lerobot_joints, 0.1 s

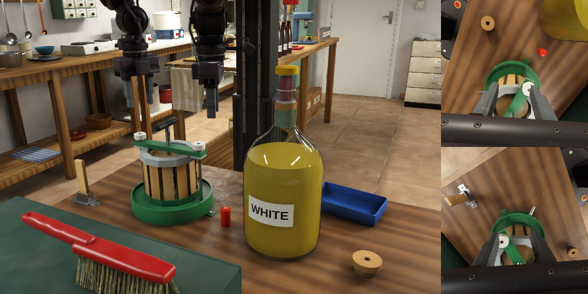R joints 62 33 -83 95 -83 -24 82, 428 -115 264, 0 0 -100, -92 39 0, 48. L joints 62 32 -84 95 -82 -24 -98, 429 110 264, 0 0 -100, 93 38 0, 48. Torso joints 945. Base. Camera 1215 558 511, -82 -45 -36, -47 88 -3
{"right_j1.pos": 61.9, "right_j2.pos": 32.7, "right_j3.pos": -83.5, "right_j4.pos": 94.8, "right_j5.pos": -82.7, "right_j6.pos": -24.1, "right_j7.pos": 82.0, "right_grip.pos": 43, "left_j1.pos": 62.1, "left_j2.pos": 32.3, "left_j3.pos": -83.6, "left_j4.pos": 94.6, "left_j5.pos": -82.4, "left_j6.pos": -24.1, "left_j7.pos": -98.4, "left_grip.pos": 44, "t1.pos": 945.5, "forward.pos": 0.0, "left.pos": 0.0, "turn_left.pos": 0.0}

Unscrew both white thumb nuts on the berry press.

{"right_j1.pos": 66.1, "right_j2.pos": 27.0, "right_j3.pos": -90.4, "right_j4.pos": 85.3, "right_j5.pos": -76.7, "right_j6.pos": -20.2, "right_j7.pos": 78.8, "right_grip.pos": 43, "left_j1.pos": 66.2, "left_j2.pos": 27.4, "left_j3.pos": -90.6, "left_j4.pos": 85.5, "left_j5.pos": -76.0, "left_j6.pos": -20.0, "left_j7.pos": -102.1, "left_grip.pos": 44, "t1.pos": 945.1, "forward.pos": -0.1, "left.pos": -0.2, "turn_left.pos": 0.0}
